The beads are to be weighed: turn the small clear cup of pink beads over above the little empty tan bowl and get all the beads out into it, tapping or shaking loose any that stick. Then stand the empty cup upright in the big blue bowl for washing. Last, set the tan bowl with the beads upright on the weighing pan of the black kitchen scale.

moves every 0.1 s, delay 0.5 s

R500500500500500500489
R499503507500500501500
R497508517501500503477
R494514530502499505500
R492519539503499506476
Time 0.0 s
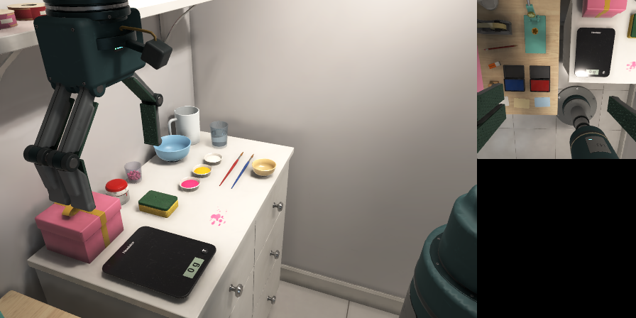C529 R460567363500600500536500593164e607431372

R491522545503499507500
R490522546504499508488
R490522547504499508500
R490522546505499508487
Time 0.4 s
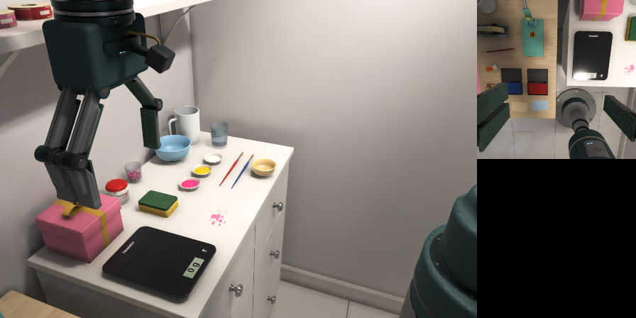C529 R459570368497600501536500593145e607431372

R490522547505499508500
R491521546505499508488
R491521547505500508500
R490522546505500508500
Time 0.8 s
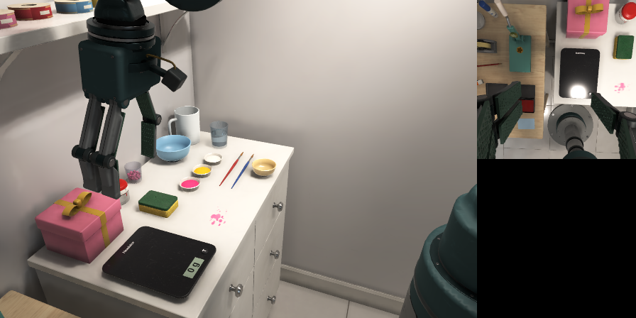C529 R454580388487599503534502594119e605431373

R490522546505499508500
R490522546504499507500
R491522546504500507500
R490522546505500508500
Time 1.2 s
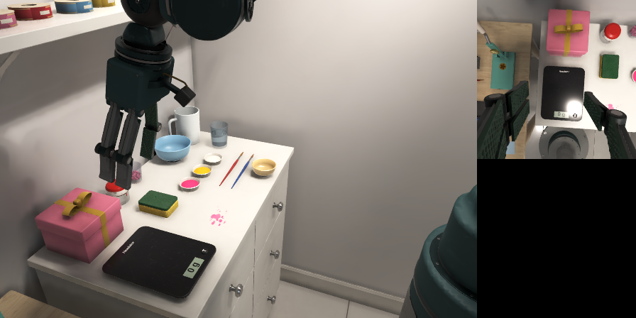C529 R450590409475597507532502595096e599432376

R491521546504500508500
R491522547504500507500
R490522547504500507500
R490521546504499507500
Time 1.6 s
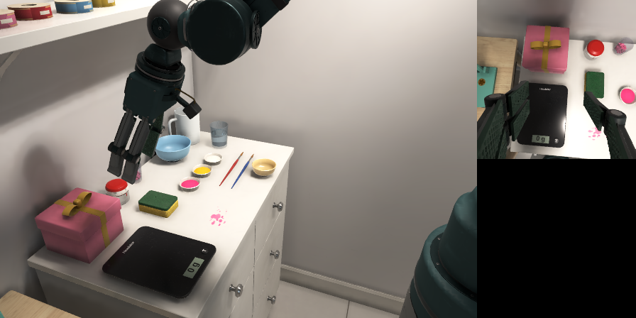C529 R446600429464593510530502595096e590433381

R491522546504499507500
R491522546504500507500
R490522546503500507500
R490522546503500506500
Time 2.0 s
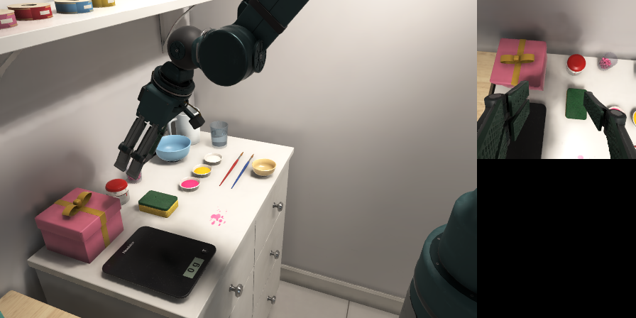C529 R441610450453587513529501596096e578437390

R491522546503500506500
R491521545503500507500
R493518538503500506500
R495513527502500504500
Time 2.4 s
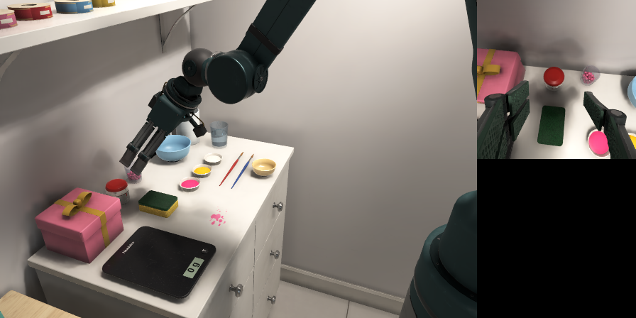C529 R437620470442580515527501596096e566443403

R497507516
hold
hold
hold
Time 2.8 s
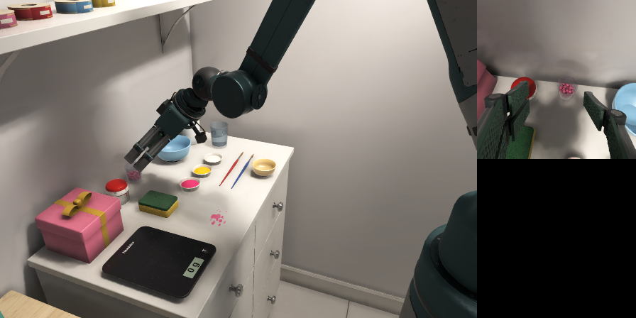C529 R433628488435574517526501597096e555453420

hold
R500500500
R499502500500500500496
R493507502
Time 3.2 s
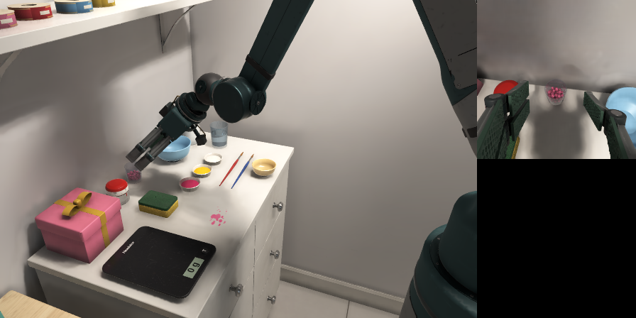C529 R432632496432571518526501597096e551457427

R487512503500500500490
R482517504
R482518504
R484516504
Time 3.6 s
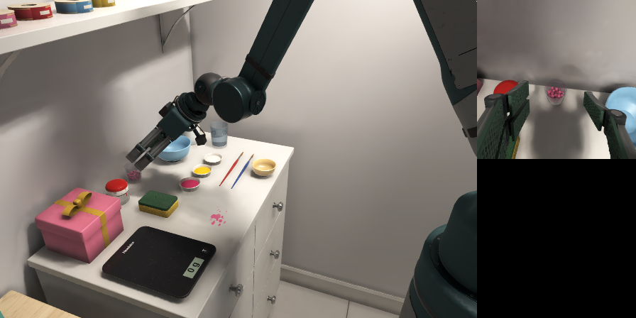C529 R432632496432571518526500597096e551457426

R489511503
R492509503
R493508502
R496504501
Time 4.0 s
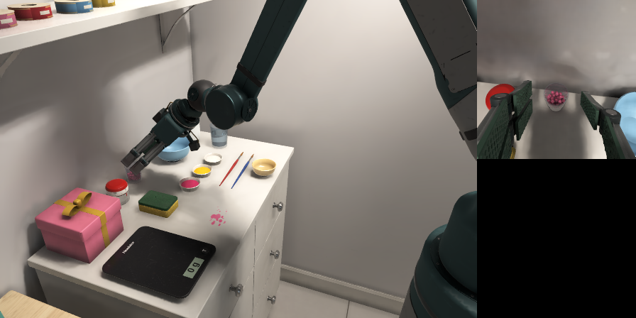C529 R425638498432571518526500597086e546461429

hold
R500499500500500500460
hold
hold
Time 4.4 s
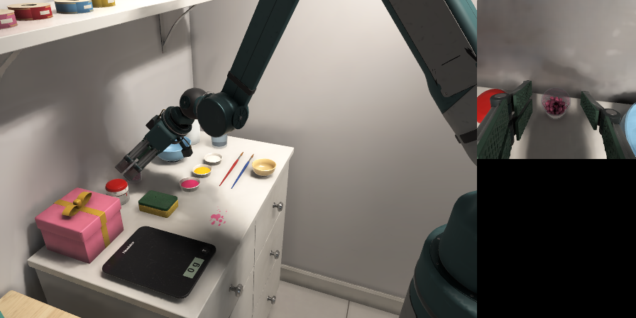C529 R420644499432571518526500597086e540467432

hold
hold
hold
hold
hold
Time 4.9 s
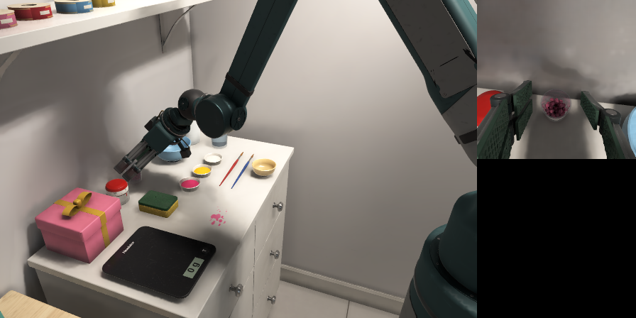C529 R420644499432571518526500597086e539468433

R500500500500500500496
hold
hold
hold
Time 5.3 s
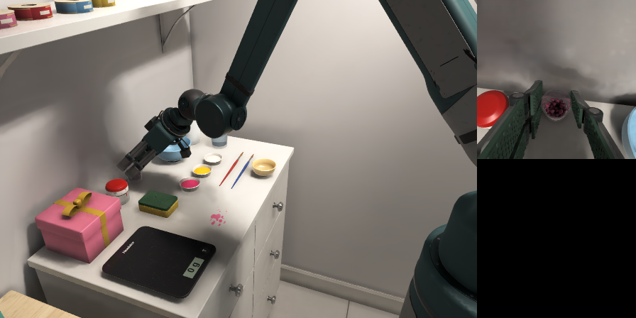C529 R420644499432571518526500597049e539468433

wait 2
R503489500500499499500
R509478501500497498500
R522473502499493496500
R533475505499490495500
R542482506499488494500
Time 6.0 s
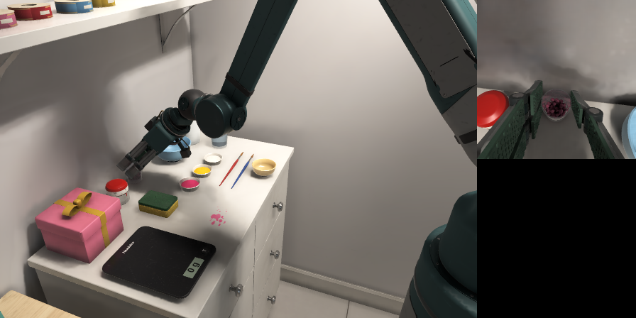C529 R420644499432571518526500597049e539468433

R546491507499487492500
R548495507499487491500
R550496506499487491500
R549496507500487491500
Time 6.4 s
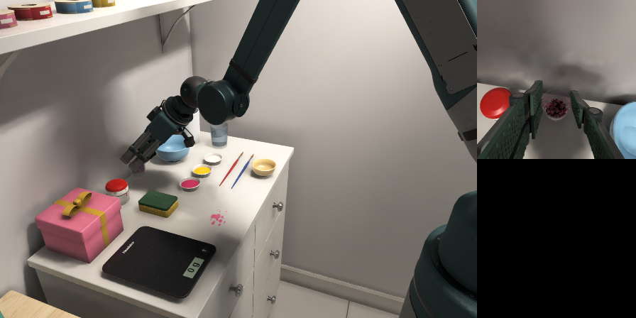C529 R423638500434573516523500597049e546461430

R549496507501487490500
R550496507501487490500
R549496507502487490500
R549496507502487490500
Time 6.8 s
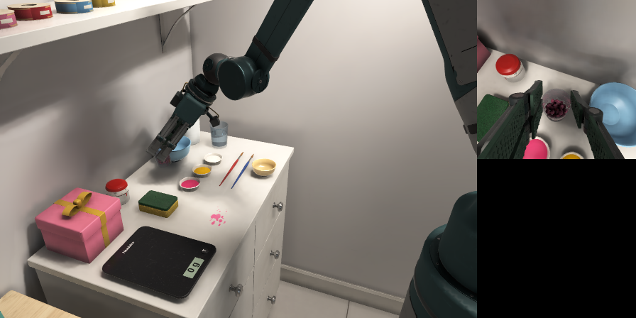C529 R445630502441581501501500600049e559455430

R549496507503487490500
R550496508503487490500
R549496506503487490500
R548496507504487490500
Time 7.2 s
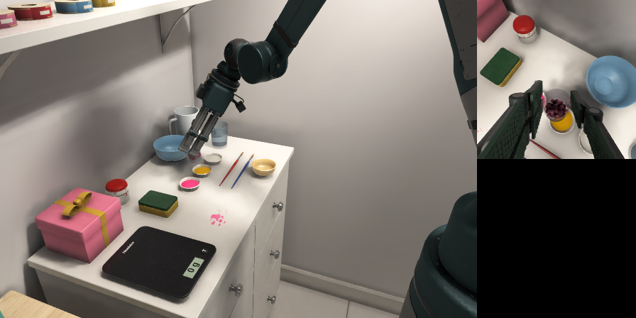C529 R467628506452587491481500598049e569451431

R546496507504487491500
R536497506504490493500
R524499504503494494500
R513500502502497496500
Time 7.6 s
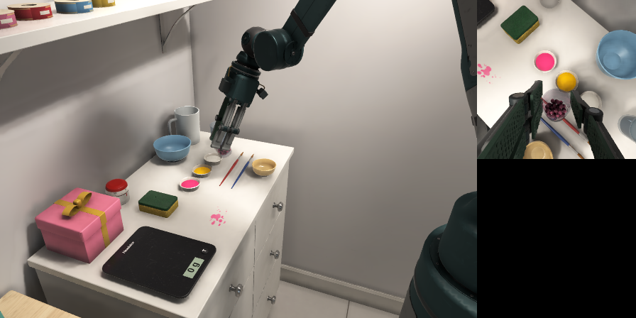C529 R489626508466593486461499592049e577448429

hold
hold
hold
hold
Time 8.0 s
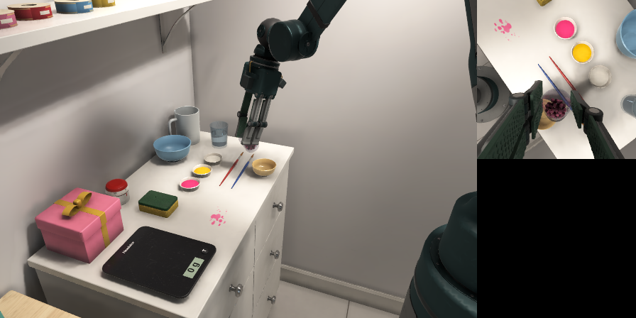C529 R508624511478596486445499584049e583445426

hold
R506504500502500496500
R513508501505501492500
R519513501508502489500
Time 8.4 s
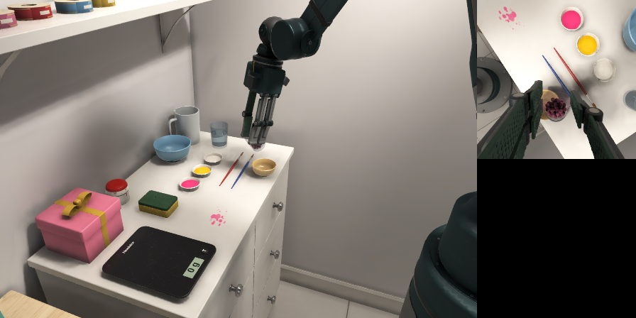C529 R512624512481597487443500582049e584444426

R524516501509502486500
R522517501510501484500
R518516501510501483500
R510516500510501483500
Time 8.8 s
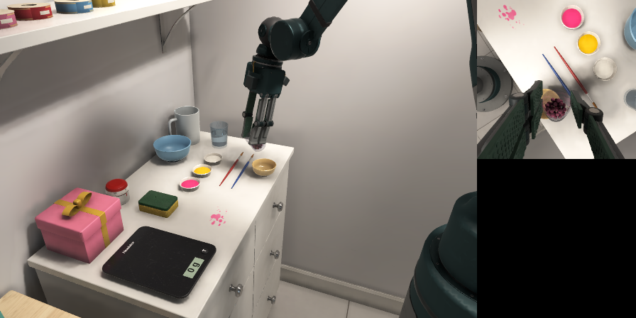C529 R512624512482598488443500582049e584444426

R504515500510501483500
R500514500509500484500
R499511500509500485500
R499508500508500487500
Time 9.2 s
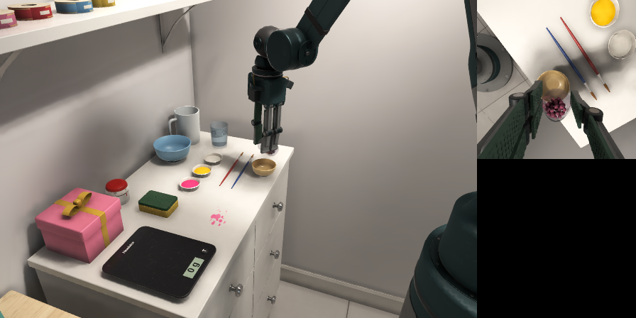C529 R521630512499600500445500584049e580445424

R499504500506500489500
R499503500505500490500
R499502500505501491500
R499501499506501491500
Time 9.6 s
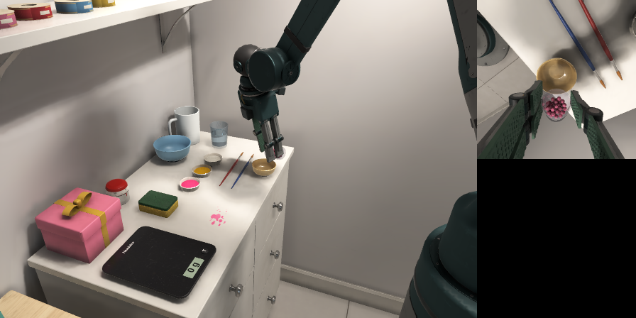C529 R525638513525595517446500584049e569449427

R499500499505500491500
R497500499505500491500
R498500499505500491500
R498500498505500491500
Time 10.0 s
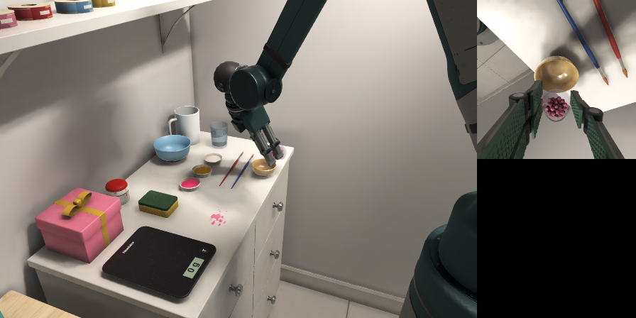C529 R525640513539588526445500584049e559454429

R498499498506500491500
R497500499506501491500
R497500499505501491500
R497500499505500491500
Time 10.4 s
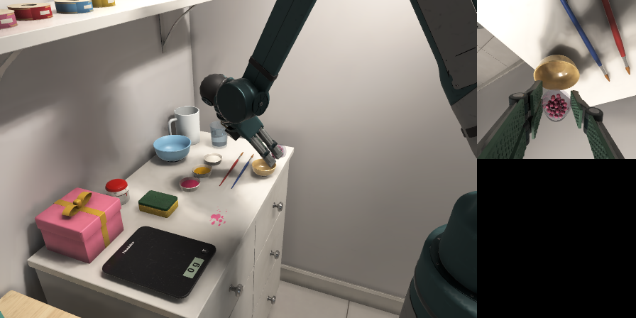C529 R524641512551580533445500584049e550459430

R498500498505500491500
R498500499505501491500
R498501499506501491500
R498501498506500491500
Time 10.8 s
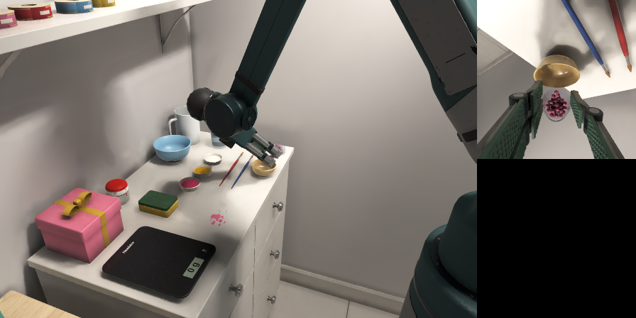C529 R523640511560569540445499584049e541465431

R498501499506500490500
R497501499506501489500
R496501499507501488500
R498501498509501486500
